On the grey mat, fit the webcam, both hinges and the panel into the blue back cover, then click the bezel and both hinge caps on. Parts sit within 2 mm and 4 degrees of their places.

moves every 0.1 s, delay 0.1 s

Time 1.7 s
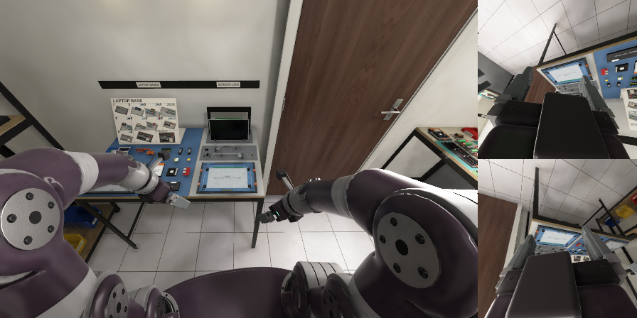C545 R531642325474592531418496444094e544536262 L450630332530592525422509562094e448536265 E492545

hold
R500497500 L500497500
R500490500e500491500 L500490500e500491500
R500482499e500482500 L500482499e500482500
R500475499e500477498 L500476499e500477499
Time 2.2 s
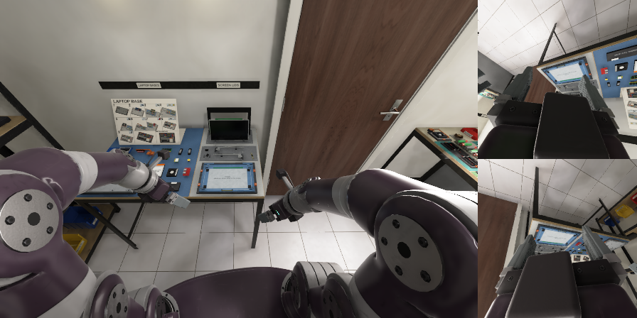C545 R531641325474592531418496444094e544536261 L450629332530592525422509562094e448536264 E492545

R500473500e500478496 L500473499e501478497
R500475500e500478497 L500475500e501478498
R500479499e500479501 L500479500e500479501
R500483500e500479504 L500483500e499479503
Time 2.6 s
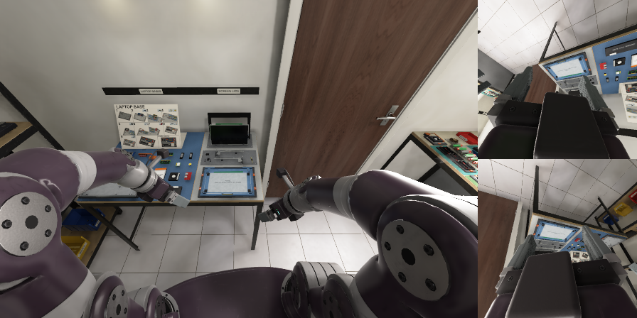C545 R531640325474592531418496444094e544536261 L450628332530592525422509562094e448536264 E492545

R500490500e500485506 L500490500e499484504
hold
hold
hold
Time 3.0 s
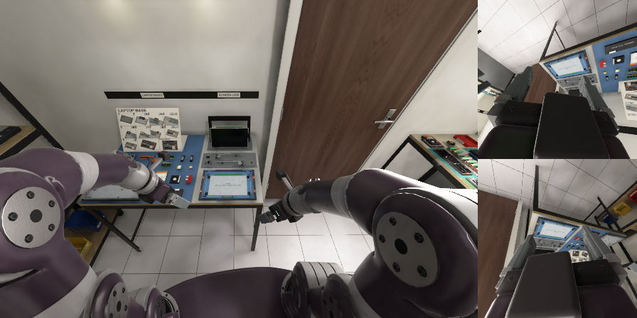C545 R531642325474592531418496444094e544537262 L450630332530592524422509562094e448536265 E492545

hold
hold
B503500499
B512501497
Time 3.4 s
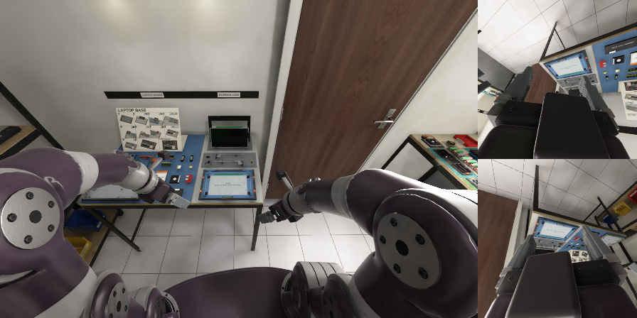C545 R531642325474592531418496444094e544537262 L449630332530592525422509562094e447536265 E492545

B525502494
B537503491
B546504488
B555505486
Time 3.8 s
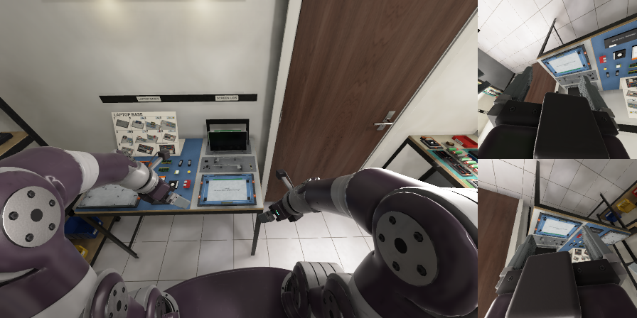C545 R531642326474591531418496444094e544537264 L449630333530592525422509562094e447536267 E492545

B561505485
B564505484
B565505484
B563505484
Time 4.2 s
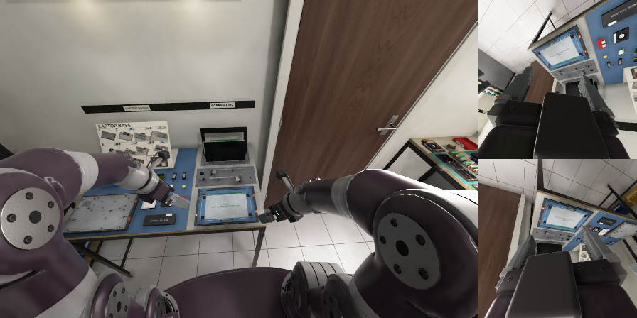C545 R531642325474592531418496444094e544537262 L450630332530592525422509562094e448536265 E492545

B559505485
B553505487
B544504489
L501498496 B534503491
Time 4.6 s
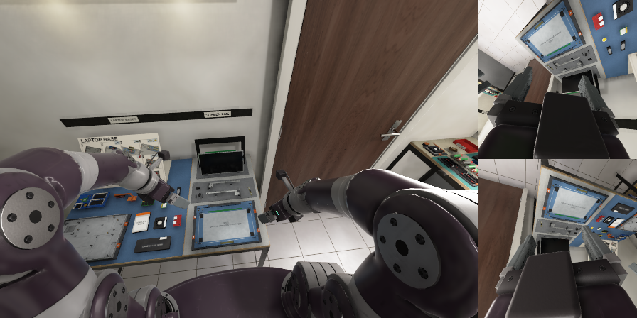C545 R531642324474592531418496444094e545537260 L450630331530592524422509562094e448536263 E492545

B523502494
B511501498
hold
hold
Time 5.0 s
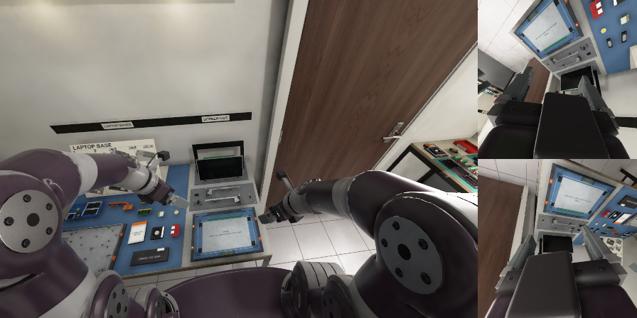C545 R531642324474592531418496444094e544537260 L450630331530592524422509562094e448536263 E492545

hold
hold
hold
hold
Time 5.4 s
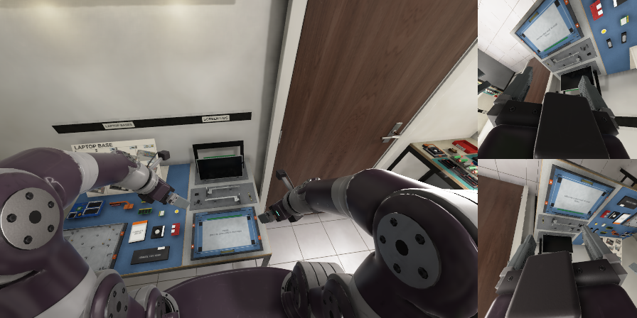C545 R531642325474592531418496444094e544537262 L450630332530592524422509562094e448536265 E492545

hold
hold
hold
hold
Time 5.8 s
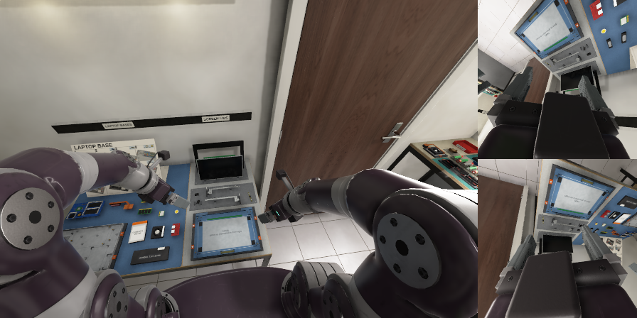C545 R531642325474592531418496444094e544537262 L450630332530592525422509562094e448536265 E492545

E509511
E523529
E533542
E529537
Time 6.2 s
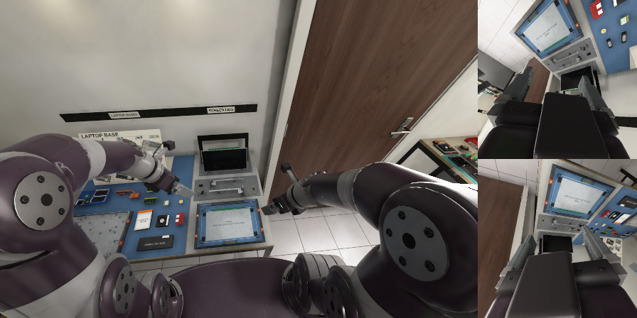C550 R538640324477592533414496450094e546535260 L457628337532592522426509567094e450534270 E496550

hold
hold
hold
hold
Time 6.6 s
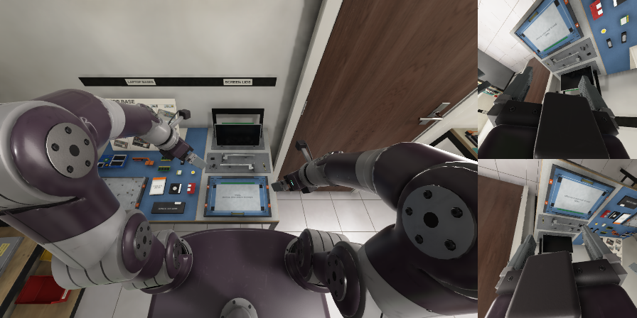C555 R543638322479592534411496455094e548533258 L464627340533592520431509572094e453533274 E500555

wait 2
R500504504499497498460
R500509510498494497460
R499515518497491494460
R499520524497488492460
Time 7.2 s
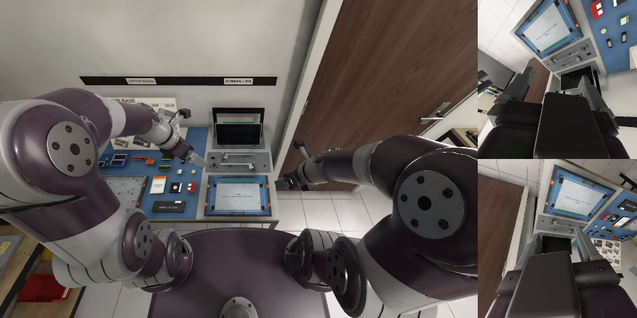C555 R543641326480593531414498450054e549534268 L464627340533592520431509572094e453533274 E500555

R499526530496484490500
R499530534496481488500
R499532537495480488500
R500533537495480488500
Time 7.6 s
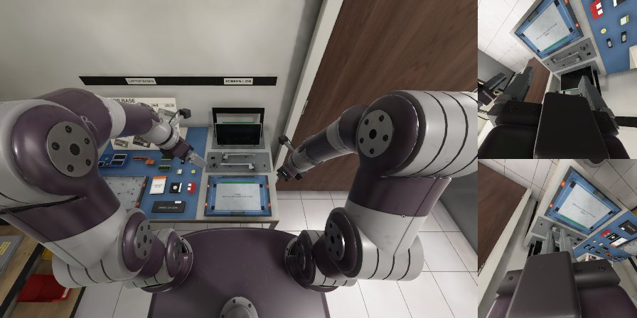C555 R543653338488597520429506430014e549539294 L464627340533592520431509572094e453533274 E500555

R500534537496480487500
R500533536496481487500
R500533535496481488500
R501534535496481488500
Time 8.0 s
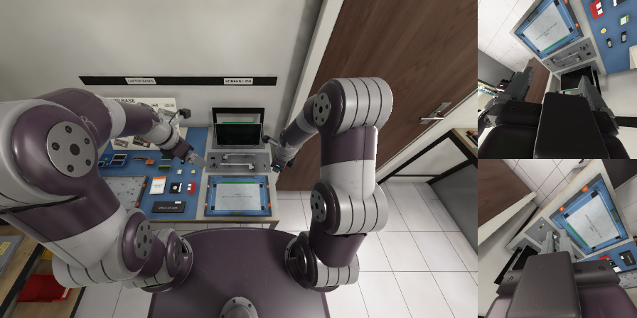C555 R543668354502599510454510412014e544553315 L464627340533592520431509572094e453533273 E500555

R501534536496481488500
R501534536496481488500
R501535536496481488500
R501535535496481488500
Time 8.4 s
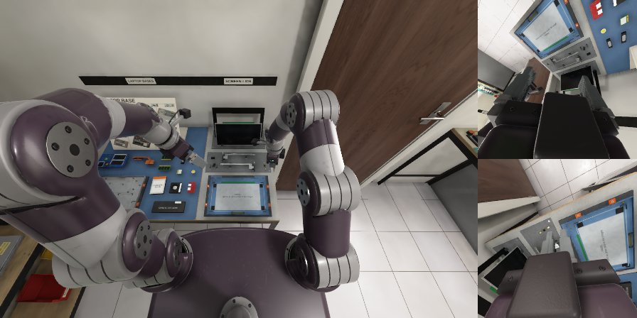C555 R543683370517599505482508402014e538572330 L464627340533592520431509572094e453533273 E500555

R501532533497482489500
R501529530497484490500
R501523523498487492500
R501516516499491494500
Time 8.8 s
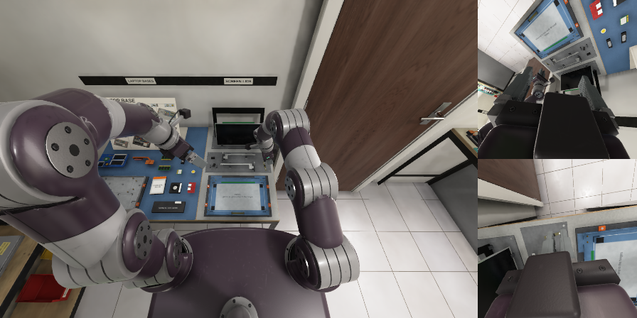C555 R544697383530595504508501400014e534591337 L464627340533592520431509572094e453532273 E500555

R501510511500494496500
R501505507501496498500
hold
hold
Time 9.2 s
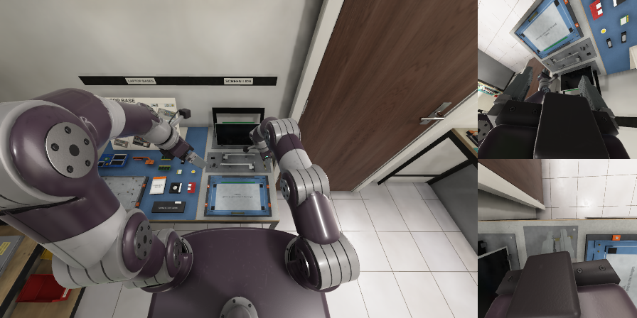C555 R544701388534594506516500401014e533596338 L464627340533592520431509572094e453533273 E500555

R500499499500500500500
hold
hold
hold
hold
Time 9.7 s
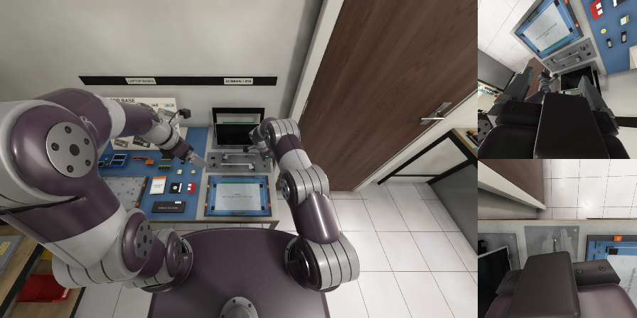C555 R544701388534594506517500401014e533597338 L464627340533592520431509572094e453533273 E500555

hold
R501498498
hold
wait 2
R498504498
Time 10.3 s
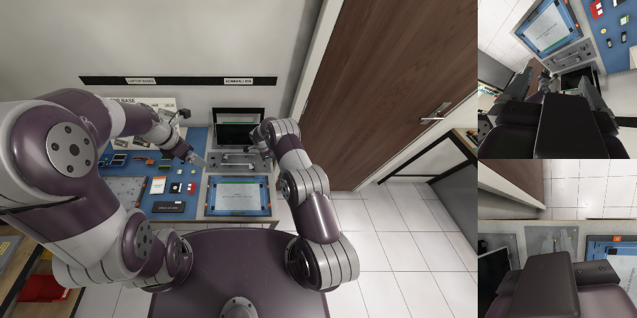C555 R544701388534594506517500401014e533596338 L464627340533592520431509572094e453533273 E500555

R496510496
R494514494499500500500
R494516495
R497515496
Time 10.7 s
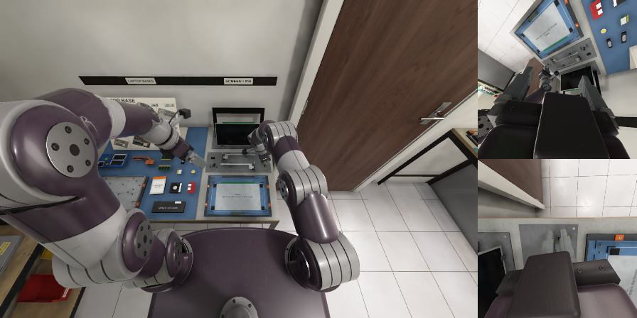C555 R542707386535594505516499401014e531601339 L464627340533592520431509572094e453532273 E500555

R500512497
R501508499
R502505500
hold
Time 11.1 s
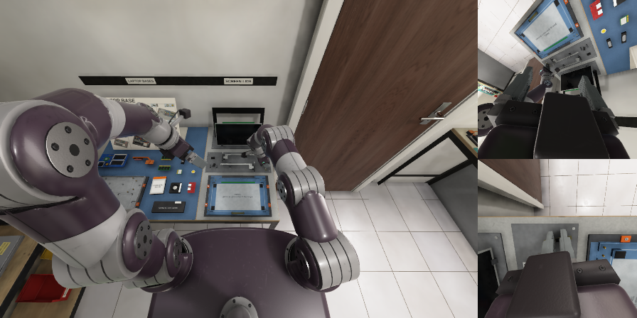C555 R542711386535594505516499401014e531604339 L464627340533592520431509572094e453533273 E500555

hold
R500500499500500500494
hold
hold
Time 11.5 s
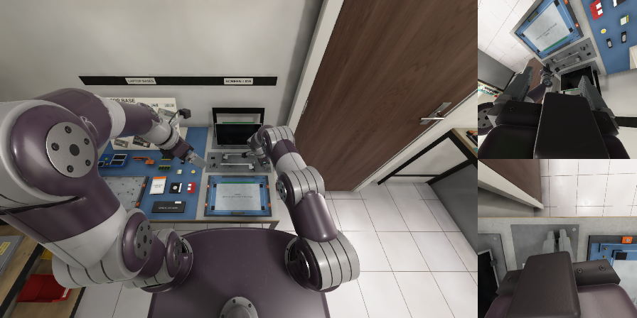C555 R542711386535594505516499401007e531605339 L464627340533592520431509572094e453533273 E500555

hold
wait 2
R500492499
R500483499
R498475496500498501500
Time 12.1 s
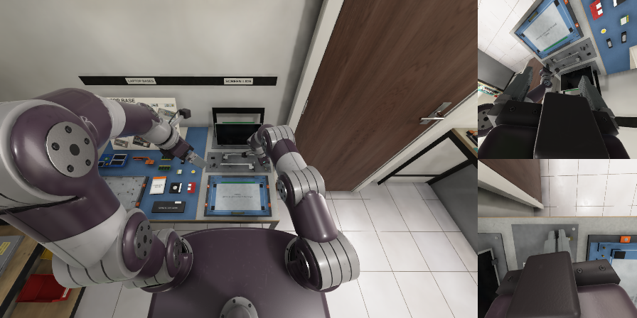C555 R542708385534594505517499401008e531602338 L464627340533592520431509572094e453533273 E500555

R496472492499495503500
R491478485497490506500
R486487478496486508500
R482494472496482510500
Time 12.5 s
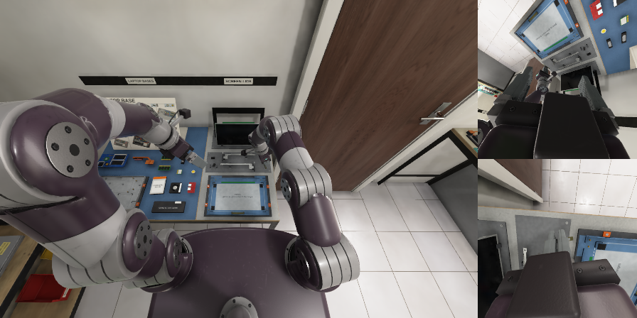C555 R538700380526596506530498405008e531589336 L464627340533592520431509572094e453533273 E500555

R480496468495479511500
R478497465496478512500
R476498462497477511500
R475498459499476510500
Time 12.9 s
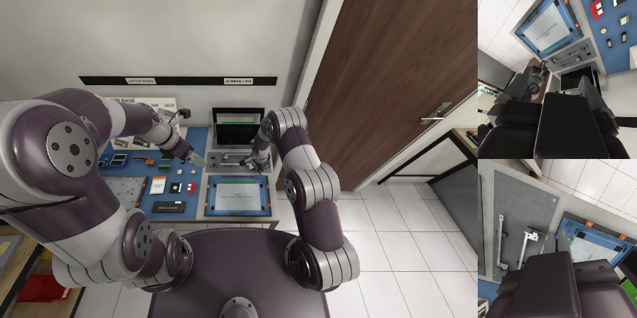C555 R528698366508599507559501419008e531579331 L464627340533592520431509572094e453533273 E500555

R475498459500476509500
R479499465501480506500
R483499472502485504500
R486499475503487502500e493497484 Le500499500
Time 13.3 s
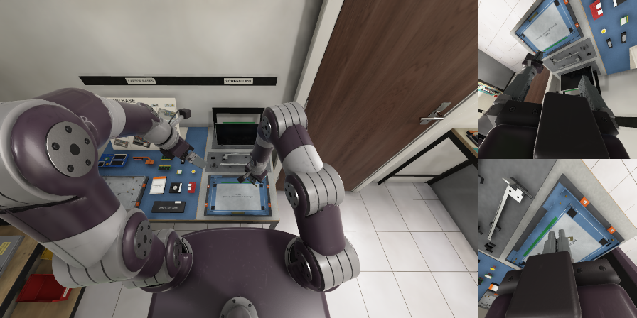C555 R520698352497599510579509439008e527574327 L464627340533592520431509572094e453533273 E500555

R486499476503487501500e495500474 Le500499500
R486499476503487501500e496502469 Le500499500
R486498476504488500500e494501473 Le500499501
R485499474505487499500e487498479
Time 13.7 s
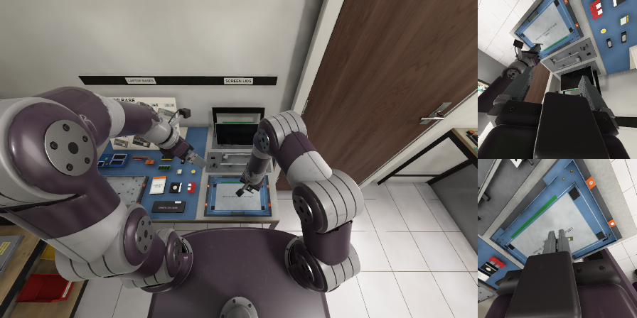C555 R514697342494599515589512456008e525574316 L464627340533592520431509572094e453532274 E500555

R482500471507485496500e479498480
R481500468508483494500e470498481 Le500500501
R481500466509481493500
R482502468509482492500
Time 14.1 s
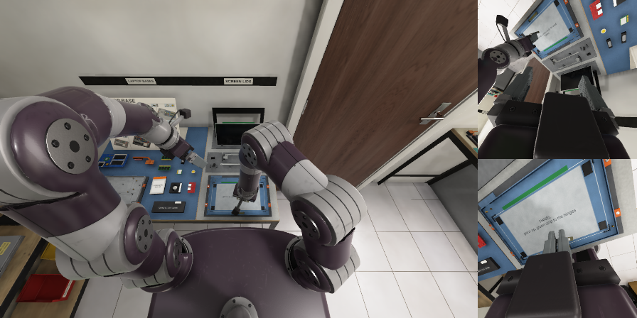C555 R506698329497597525598508481008e512573308 L464627340533592520431509572094e453532274 E500555

R485505472509485493500
R489511480506489495500
R494517488503494497500
R498517494502497499500
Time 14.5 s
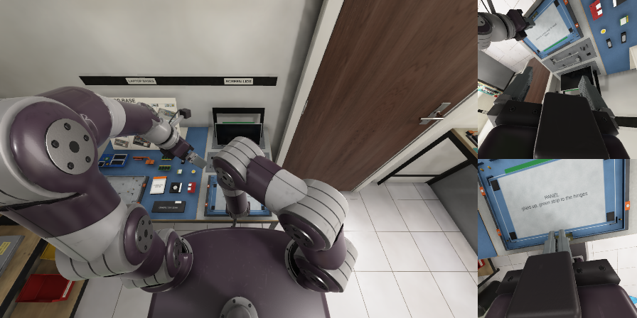C555 R501702321501594535600500498007e500579301 L464627340533592520431509572094e453532274 E500555

R500512498
R500506499
hold
R501500499
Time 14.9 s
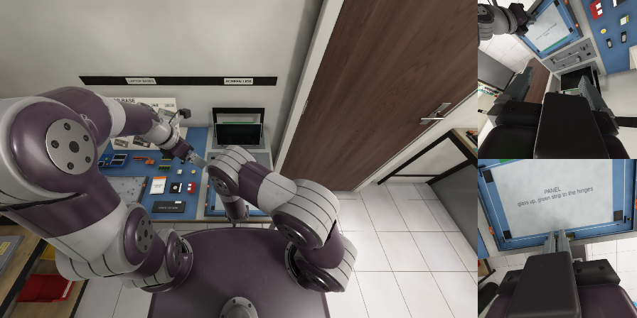C555 R501706320500594535600500499007e499583300 L464627340533592520431509572094e453532274 E500555

hold
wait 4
R503501501499500499500
R504503503
R503505503500500499500
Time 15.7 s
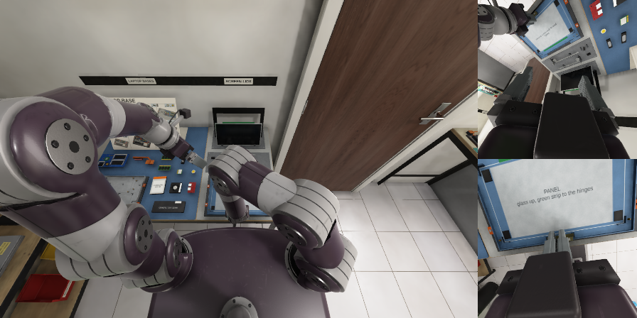C555 R502707321501594534600499499007e499584302 L464627340533592520431509572094e453532274 E500555

R502505501
R501505500
R500504500
hold
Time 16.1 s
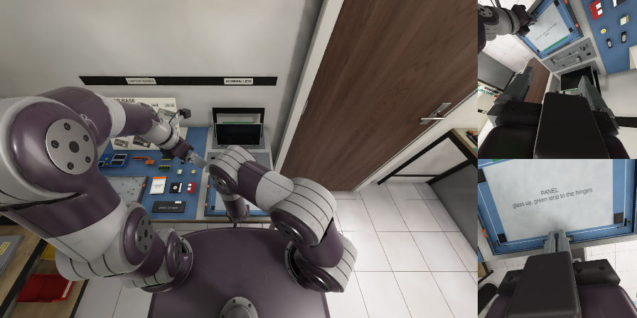C555 R502709321502594535600499499008e499586303 L464627340533592520431509572094e453532274 E500555

R501500499500500500497
hold
hold
hold
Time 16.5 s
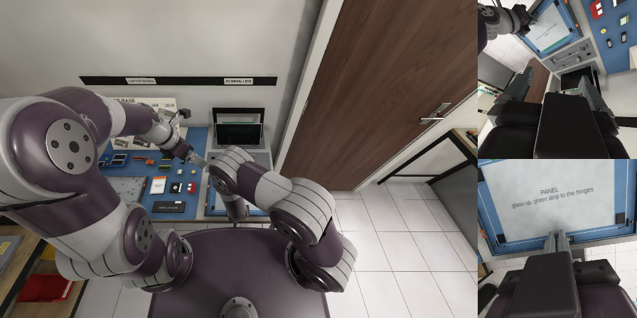C555 R502709321502594535600499499007e499586303 L464627340533592520431509572094e453532274 E500555

hold
hold
R501500499500500500505
R501499499
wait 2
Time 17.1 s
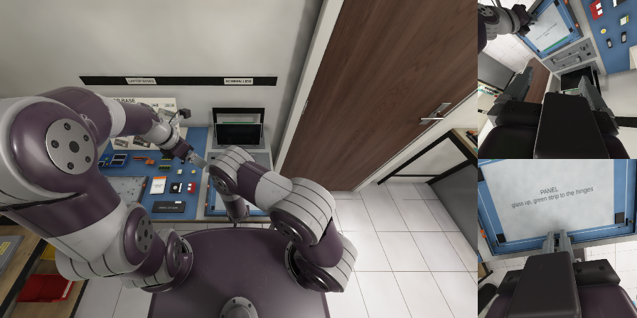C555 R502709321502594534600498499012e499586302 L464627340533592520431509572094e453532274 E500555

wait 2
R500492501 L502502502501503501462
R501483503 L503506506502507503460
R502475510 L504510511502511505460
R505472517500500500510 L505514515504515507460
R518472522501498500500 L506519520505521509463
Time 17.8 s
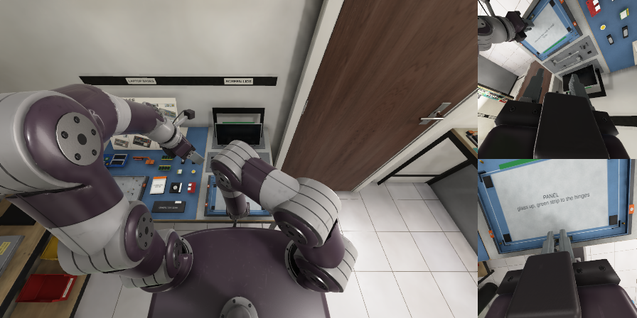C555 R503701324501594534600499499012e503577304 L465630344531593519440504580038e453534281 E500555

R532474524503496500510 L507524525506525511500
R542477523504496500500 L509527528507528512500
R546479521505495500500 L509529530508530512500
R548481520505495500500 L508530531508531513500
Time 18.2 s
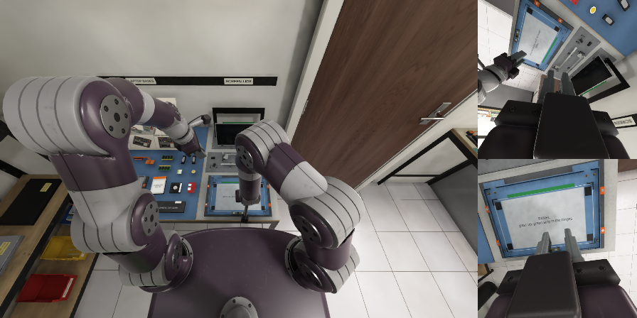C555 R516691334499593538600500505030e521567309 L467641355522596516475489596016e455540297 E500555

R548483520505495500500 L508530531508531513500
R548485520505495499500 L508531531508531513500
R548487520505495499500 L508531531509530513500
R549489521505495500500 L508532532509531513500
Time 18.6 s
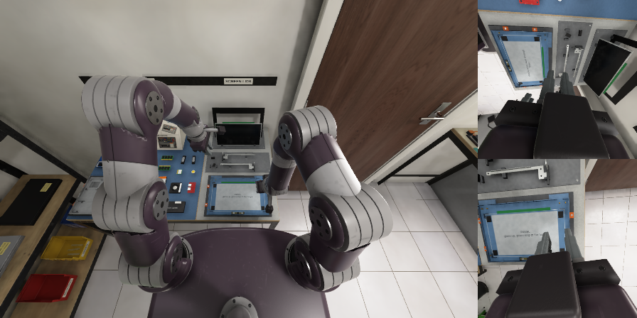C555 R535684342494590543599500513030e542563312 L470655369512598519523479595016e460550312 E500555

R549491521504495500500 L508532532508531513500
R547493520504495499500 L508533532508531513500
R544493518504495499500 L508533533509531513500
R536495514503496500500 L508534533509531513500
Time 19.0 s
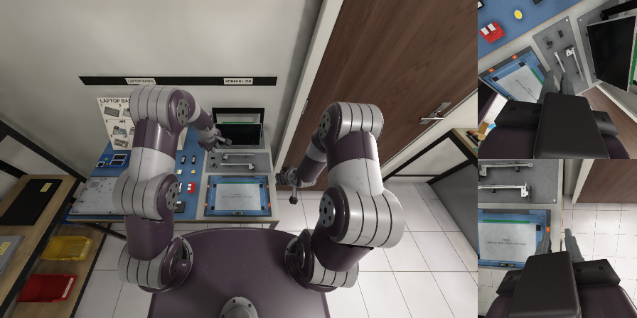C555 R555681351490587548598499521030e560562312 L473670383503597526567478571016e465563324 E500555

R527496510503497500500 L508534532508531513500
R516497507 L507533531508530512500
R508498503 L507532530508528511500
R503498501 L506528526507525510500
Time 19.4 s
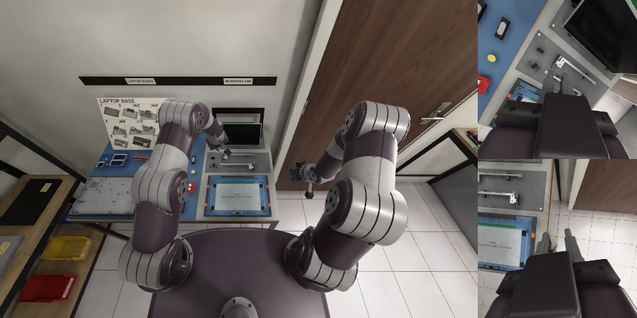C555 R565680356488585550597499525030e567562312 L477685397500594535594488532016e468580333 E500555

L505522522506521509500
L503516517505516507500
L502511512504511505500
L501506507503507503500
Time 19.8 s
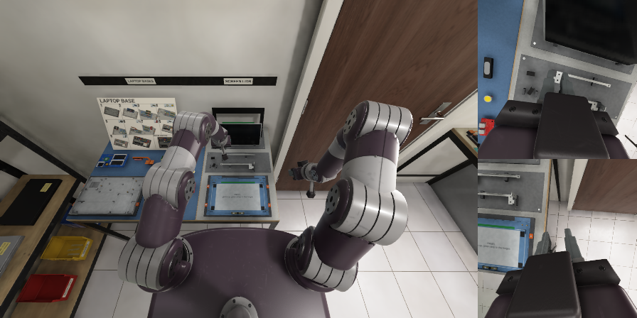C555 R566679356488585551597499525030e567562312 L479694405500591542600498504016e470590336 E500555

L501503504502504501500
hold
hold
L499499499
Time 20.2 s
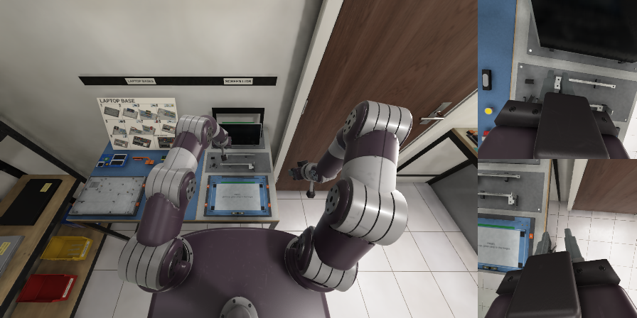C555 R566679356488585551597499525030e567562312 L480696407500590544600500499016e470592337 E500555

hold
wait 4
R498499499 L499498498
hold
hold
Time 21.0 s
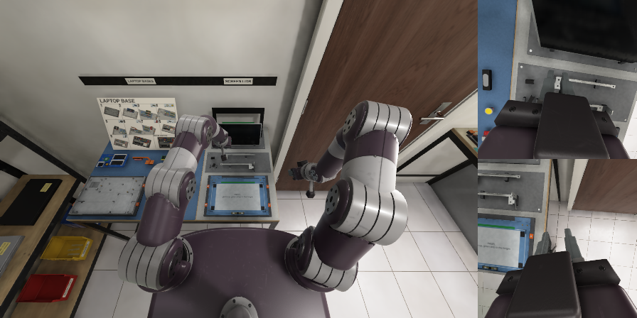C555 R565679356488585551597499525030e567562312 L480696407501590544600500499016e470592337 E500555

hold
L498505495
L496511493
L494514493
L494516494
